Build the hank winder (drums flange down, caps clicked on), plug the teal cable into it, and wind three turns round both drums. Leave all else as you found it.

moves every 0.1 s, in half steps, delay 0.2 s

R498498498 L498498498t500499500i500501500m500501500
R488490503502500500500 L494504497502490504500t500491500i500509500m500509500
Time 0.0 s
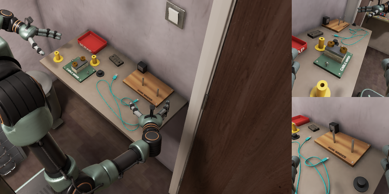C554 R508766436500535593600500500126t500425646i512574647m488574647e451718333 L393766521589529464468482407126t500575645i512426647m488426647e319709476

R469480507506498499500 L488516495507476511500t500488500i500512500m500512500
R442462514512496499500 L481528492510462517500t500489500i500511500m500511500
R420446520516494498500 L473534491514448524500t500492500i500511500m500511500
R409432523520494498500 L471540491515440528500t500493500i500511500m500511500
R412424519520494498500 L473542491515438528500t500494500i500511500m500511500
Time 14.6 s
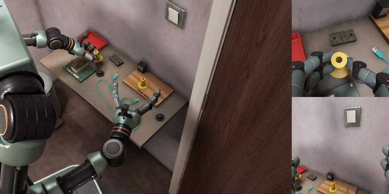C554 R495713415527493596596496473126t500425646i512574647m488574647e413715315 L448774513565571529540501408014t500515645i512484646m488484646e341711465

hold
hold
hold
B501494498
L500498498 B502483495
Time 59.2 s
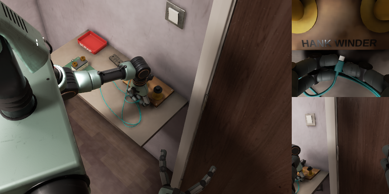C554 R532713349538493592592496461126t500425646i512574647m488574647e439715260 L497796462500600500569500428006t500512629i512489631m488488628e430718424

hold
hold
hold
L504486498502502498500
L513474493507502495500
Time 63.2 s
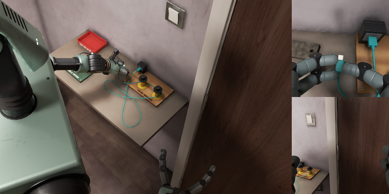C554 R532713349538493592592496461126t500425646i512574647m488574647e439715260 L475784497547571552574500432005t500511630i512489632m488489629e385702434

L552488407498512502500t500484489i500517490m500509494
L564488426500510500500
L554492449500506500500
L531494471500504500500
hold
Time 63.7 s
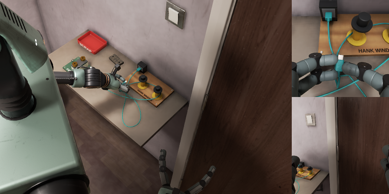C554 R532713349538493592592496461126t500425646i512574647m488574647e439715260 L484781474551572547567500426005t500511630i512489632m488490629e385710421

hold
hold
hold
hold
L500500500
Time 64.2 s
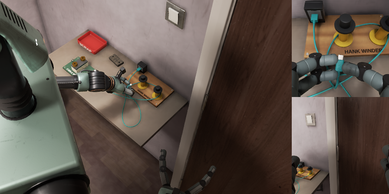C554 R532713349538493592592496461126t500425646i512574647m488574647e439715260 L486781471552572546566500425005t500511630i512489632m488490629e386710420

hold
hold
hold
hold
hold
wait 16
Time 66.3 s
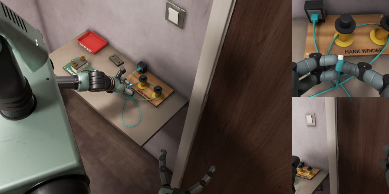C554 R532713349538493592592496461126t500425646i512574647m488574647e439715260 L486781472552572546566500425005t500511630i512489632m488490629e386710420

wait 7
L502498496
L520496480500502500500
L542494462500506500500
L566492445500508500500
L581492432500508500500
L588490427500510500500
L588490427500510500500
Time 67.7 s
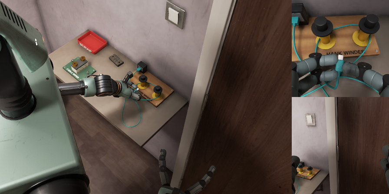C554 R532713349538493592592496461126t500425646i512574647m488574647e439715260 L499780461554572544563500422005t500511630i512489632m488490629e395718409

L593490437498510498500
L599490456498510498500
L603490493502502496500
L599492530505492494500
L586494563505486492500
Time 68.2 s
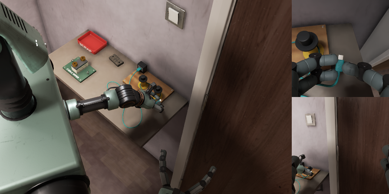C554 R532713349538493592592496461126t500425646i512574647m488574647e439715260 L523778449558571540557500418005t500511630i512489632m488490629e417724396

L564496583505484492500
L514496594503484494500
L468494597500486498500
L430496591500488500500
L417496582500490500500
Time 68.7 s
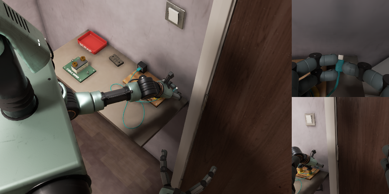C554 R533713349538493592592496461126t500425646i512574647m488574647e439715260 L534777470555567550567500426005t500511630i512489632m488490629e430722409

L412498577500490500500
L414496577502490500500
L413496579502490500500
L416494578500490500500
L414498577500490500500
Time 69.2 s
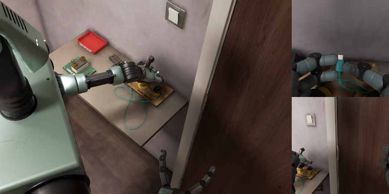C554 R532713349538493592592496461126t500425646i512574647m488574647e439715260 L513777491550567555574500432004t500511630i512489632m488490629e414718424

L414504577500490500500
L416522572
L417536562498498502500
L417536522496502504500
L416524477495506506500
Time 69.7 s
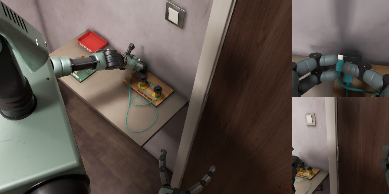C554 R532713349538493592592496461126t500425646i512574647m488574647e439715260 L489782511547568556578499437004t500511630i512489632m488490629e403710436

L425508432498508504500
L437496409498510504500
L459490395498512504500
L485488392498512502500
L523488394498512502500
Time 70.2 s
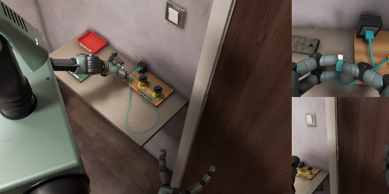C554 R532713349538493592592496461126t500425646i512574647m488574647e439715260 L474784494548571551573500431004t500511630i512489632m488490629e385702434

L552486409498510500500t500485490i500516491m500508496
L562488428500510500500t500488492i500514492m500505497
L554490445500508500500
L533494471
hold
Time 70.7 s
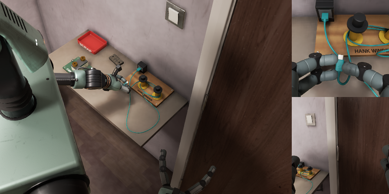C554 R532713349538493592592496461126t500425646i512574647m488574647e439715260 L485781473552572547567500426005t500511630i512489632m488489629e385709421

hold
L498498500
hold
hold
hold
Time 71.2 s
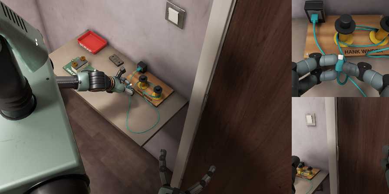C554 R532713349538493592592496461126t500425646i512574647m488574647e439715260 L486781471552572546566500425005t500511630i512489632m488489629e386710420

hold
hold
hold
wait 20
L518498482500502500500
L540496464500506500500
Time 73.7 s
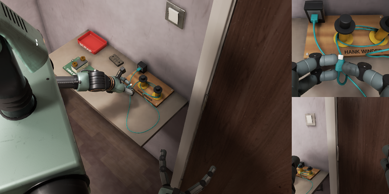C554 R532713349538493592592496461126t500425646i512574647m488574647e439715260 L486781471552572546566500425005t500511630i512489632m488489629e386710420

L562492448500506500500
L568492443500508500500
L573490439500508500500
L573492437500508500500
L573492439500508500500
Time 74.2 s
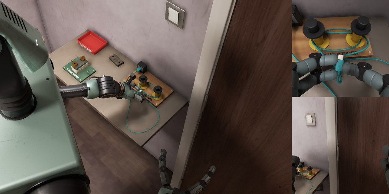C554 R532713349538493592592496461126t500425646i512574647m488574647e439715260 L501780460555572543562500421005t500511630i512489632m488489630e397719408

L574492445500508500500t500486490i500516491m500508495
L580492462500506498500t500485489i500517490m500510494
L586492481t500484489i500518490m500511494
L583492513500498496500
L578494538503492494500
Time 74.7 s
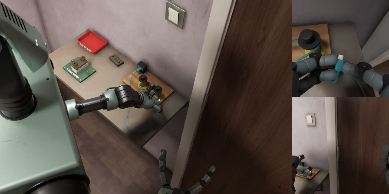C554 R532713349538493592592496461126t500425646i512574647m488574647e439715260 L521778449557571540558500418005t500511630i512488632m488489630e415724396

L568496559505488494500t500484488
L553496568505488494500
L520494578503488494500
L484494581502488496500
L454494576502490498500
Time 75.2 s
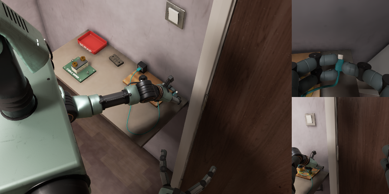C554 R533713349538493592592496461126t500425646i512574647m488574647e439715260 L537778464557567547565500424004t500510630i512488633m488490630e432723405

L436496570500490500500
L429498565500490500500
L429498563500492500500
L429498563500492500500t500485490i500517490m500508495
L429496565500492500500t500487491i500515491m500506496
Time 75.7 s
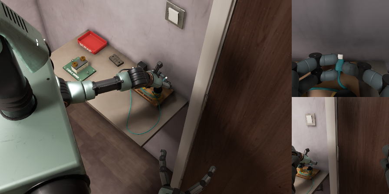C554 R532713349538493592592496461126t500425646i512574647m488574647e439715260 L522777482553567552571499429004t500510630i512488633m488490630e421721418

L429496565502492500500t500486490i500517490m500507495
L427494567502492502500t500484488i500518489m500509494
L427496567500492502500
L429500565500492500500
L427514563
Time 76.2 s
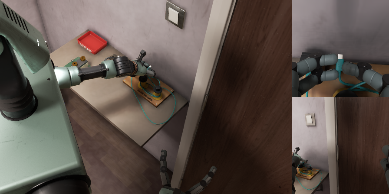C554 R532713349538493592592496461126t500425646i512574647m488574647e439715260 L505777498549567556576499435004t500511630i512488633m488490630e409715430

L430526559500498502500
L429534545498500504500
L427536529498500504500
L429524487498504504500
L435508447498508504500
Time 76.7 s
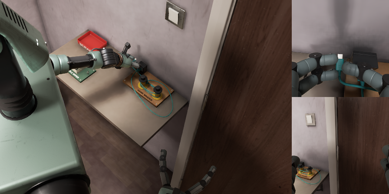C554 R532713349538493592592496461126t500425646i512574647m488574647e439715260 L487783511546569556578499437004t500511630i512489633m488491630e401708437

L442498424498510504500
L449494414498508504500
L461492409498508504500
L477492407496510502500
L505490410498510502500
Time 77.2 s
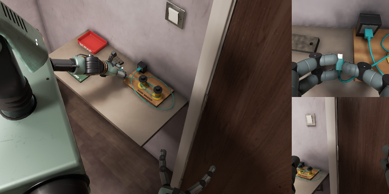C554 R532713349538493592592496461126t500425646i512574647m488574647e439715260 L474784494548571552573500432004t500511630i512489633m488490630e384702434

L531490415500510500500t500485489i500517490m500508494
L549490419500510500500t500485490m500508495
L558490422498512500500t500488492i500515492m500506496
L564490422495526506500
L569492419495542512500
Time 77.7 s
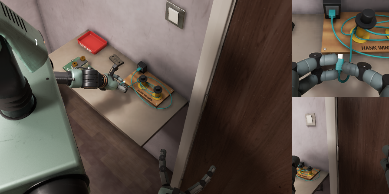C554 R532713349538493592592496461126t500425646i512574647m488574647e439715260 L481782473552572546567500426004t500511630i512489633m488490630e382708422

L567494416493554511500t500487491i500515491m500507495
L567494413493562507500t500486491i500516491m500508495
L563496412496566498500t500485489i500517490m500509494
L561496414499566490500t500483488i500519489m500511493
L550496427501556486500
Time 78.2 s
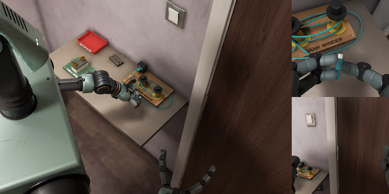C554 R532713349538493592592496461126t500425646i512574647m488574647e439715260 L499781451562577517527499404004t500510630i512488633m488489631e391714416

L540496444504544484500
L521498468501524490500
L507498487500510496500
hold
hold
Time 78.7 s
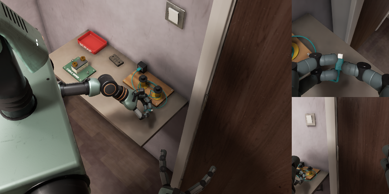C554 R532713349538493592592496461126t500425646i512574647m488574647e439715260 L508781438571571496495500400004t500510631i512488633m488489631e395717414

L498498500
hold
L501498490500504500500
L503498474500514500500
L506498458500524502500
L509498449500530502500
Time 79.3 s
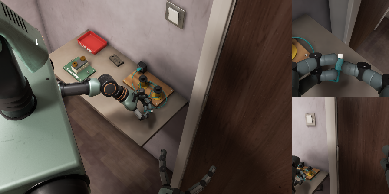C554 R532713349538493592592496461126t500425646i512574647m488574647e439715260 L508781435570571492488500401004t500510631i512488633m488489631e396717413

L510498441500532502500
L510498441502534502500
L510496439502534502500
L510496441500534502500
L510498441500534502500
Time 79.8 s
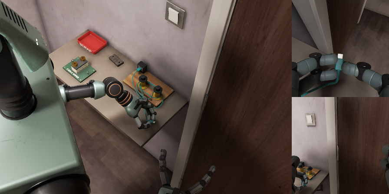C554 R532713349538493592592496461126t500425646i512574647m488574647e439715260 L511781421564572473460501408004t500510630i512488633m488489631e401720409

L510498439500534502500
L510498439502534502500
L511498437502534502500
L510498439500532502500
L510498447500528502500
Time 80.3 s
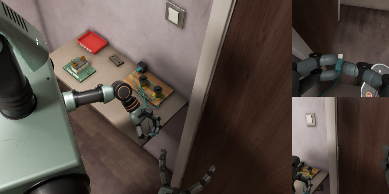C554 R532713349538493592592496461126t500425646i512574647m488574647e439715260 L513781407553574458436501423004t500510630i512488633m488489630e410723403

L506498460500520502500
L502498480500510502500
hold
hold
hold
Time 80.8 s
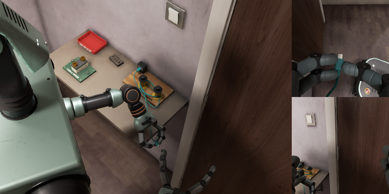C554 R532713349538493592592496461126t500425646i512574647m488574647e439715260 L515780399545574450425500434004t500510630i512488634m488489630e416724399

hold
hold
hold
hold
hold
hold
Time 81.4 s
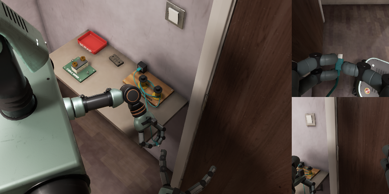C554 R532713349538493592592496461126t500425646i512574647m488574647e439715260 L515781399545574450425500434004t500510630i512488634m488489630e416724399

hold
hold
hold
hold
hold
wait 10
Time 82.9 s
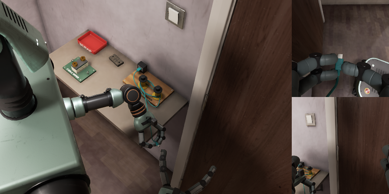C554 R532713349538493592592496461126t500425646i512574647m488574647e439715260 L515780399545574450425500434004t500510630i512488634m488489630e416724399

hold
hold
hold
hold
hold
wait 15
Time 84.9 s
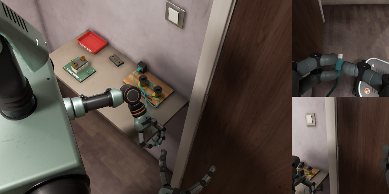C554 R532713349538493592592496461126t500425646i512574647m488574647e439715260 L515780399545574450425500434004t500510630i512488634m488489630e416724399

hold
hold
hold
hold
hold
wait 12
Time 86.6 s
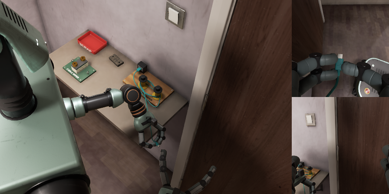C554 R532713349538493592592496461126t500425646i512574647m488574647e439715260 L515780399545574450425500434004t500510630i512488634m488489630e416724399

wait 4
L499502510501482510500
L502504522504466521500
L503506532505452531500
L504508539506446535500
L506508541507442533500
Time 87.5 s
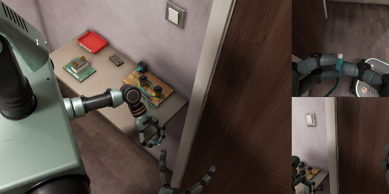C554 R532713349538493592592496461126t500425646i512574647m488574647e439715260 L515781402544579457436494423004t500510630i512488634m488490630e416724398

L508510543509438529500
L506510543509438525500
L506508543512438521500
L506508541512436517500
L506510543515434512500
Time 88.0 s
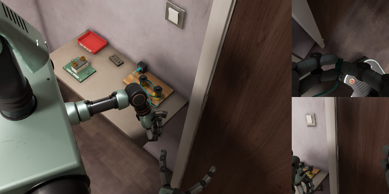C554 R532713349538493592592496461126t500425646i512574647m488574647e439715260 L516784414537592484486489402004t500510630i512488634m488490630e422724393

L506512543515434508500
L505512545516434506500
L507510547516432500500
L507510547519434492500
L505512547520438486500
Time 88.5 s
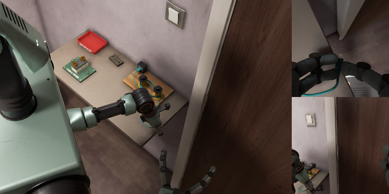C554 R532713349538493592592496461126t500425646i512574647m488574647e439715260 L519788427528594519549503413004t500510630i512488634m488490630e429723387

L505514547520438482500
L505514549520440478500
L505514551521444474500
L502512555516458478500
L500510554511476487500
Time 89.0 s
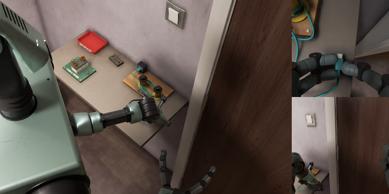C554 R532713349538493592592496461126t500425646i512574647m488574647e439715260 L520791439525585546585504447004t500510630i512488634m488490630e433723386

L497510550505490494500
L497506544
L497500532
L496494524
L494488521
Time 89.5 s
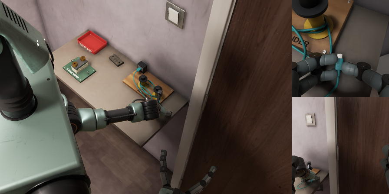C554 R533713349538493592592496461126t500425646i512574647m488574647e439715260 L521794451524580555592499461004t500511631i512489633m488490630e436723393

L494484521
L496486516500500500500
L498482520
L498486524
L497490526
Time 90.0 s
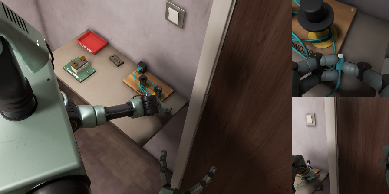C554 R532713349538493592592496461126t500425646i512574647m488574647e439715260 L520791455523580555592500461004t500511631i512489633m488491630e435723395

L498496516
L498498504
hold
hold
L498498500
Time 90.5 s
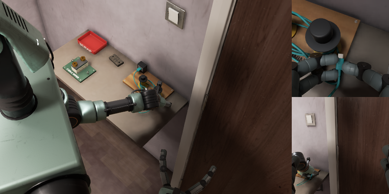C554 R532713349538493592592496461126t500425646i512574647m488574647e439715260 L520790459524580555592500461004t500511631i512489633m488491630e435723398

hold
L497496492498508502500
L495494475493522507500
L492490459487538513500
L489486447482550516500
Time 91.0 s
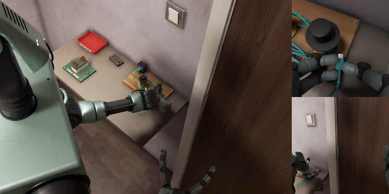C554 R533713349538493592592496461126t500425646i512574647m488574647e439715260 L520790457525582552589501455004t500511631i512489633m488491630e433723398

L488486440482556516500
L489486436483562512500
L490486439485564507500
L490488439486564501500
L488488438488564497500
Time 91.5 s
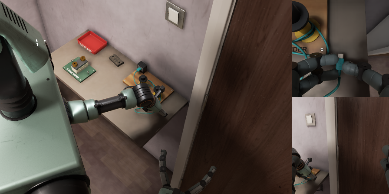C554 R532713349538493592592496461126t500425646i512574647m488574647e439715260 L518787442533590527561501421004t500511631i512489633m488491630e424724397

L488488438489566493500
L488488440491566487500
L490488441494564481500
L488488440494562477500
L490490441497560474500
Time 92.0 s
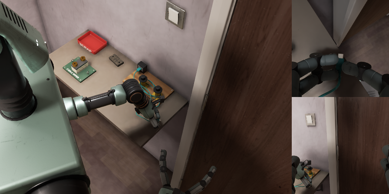C554 R532713349538493592592496461126t500425646i512574647m488574647e439715260 L516784426546589496508492401004t500511631i512489633m488491630e415723399

L490490441499560470500
L492492441500558466500
L494492441501552468500
L500494446500542478500
L502494446501536490500
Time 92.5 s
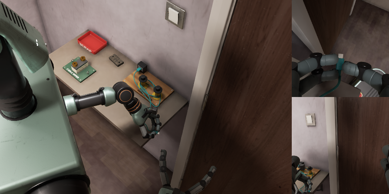C554 R532713349538493592592496461126t500425646i512574647m488574647e439715260 L514782410557576468455495411004t500511631i512489633m488491630e408722400

L506496444502532498500
L508496443504530502500
L510496445504528504500
L507496456502520504500
L503498472500510502500
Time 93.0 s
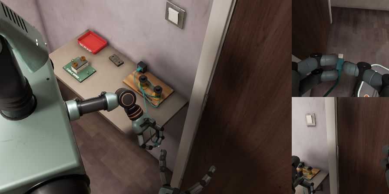C554 R532713349538493592592496461126t500425646i512574647m488574647e439715260 L515781396549573453431501428004t500511631i512489633m488490630e414724394

L499498486
hold
hold
hold
hold
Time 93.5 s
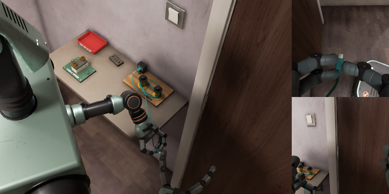C554 R532713349538493592592496461126t500425646i512574647m488574647e439715260 L516781392545574450425500433004t500510631i512489633m488490630e417724392

hold
L501504512501486510500
L501508526504470519500
L502512540505454527500
L503514549505446531500
